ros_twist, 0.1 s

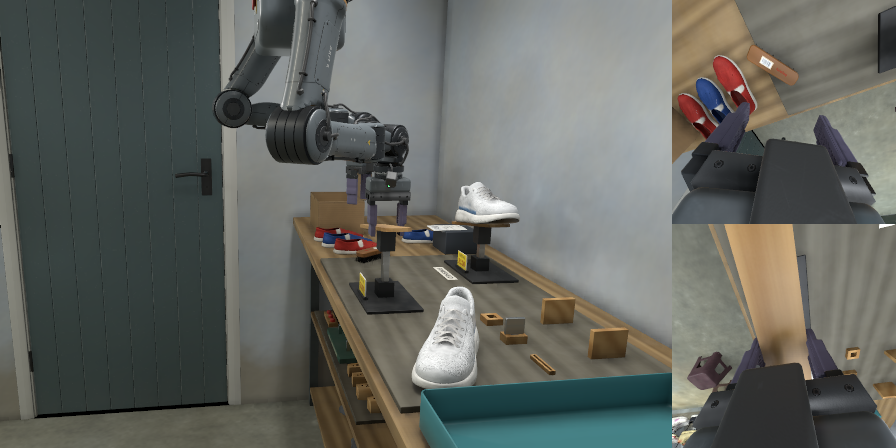R 204 -67 178, 0 0 -100, 100 0 0, 57. L 210 272 199, 0 0 -100, -55 -84 0, 94. Base. Camera -135 -1321 463, 17 96 -21, 99 -17 2

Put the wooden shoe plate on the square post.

right_twist: {linear: {x: 0.001, y: 0.001, z: -0.025}, angular: {x: 0.00, y: 0.00, z: 0.00}}
right_gripper: {position: 0.048}
left_twist: {linear: {x: 0.000, y: 0.000, z: 0.000}, angular: {x: 0.00, y: 0.00, z: 0.00}}
left_gripper: {position: 0.094}
cmd_vel: {linear: {x: 0.000, y: 0.000}, angular: {z: 0.00}}
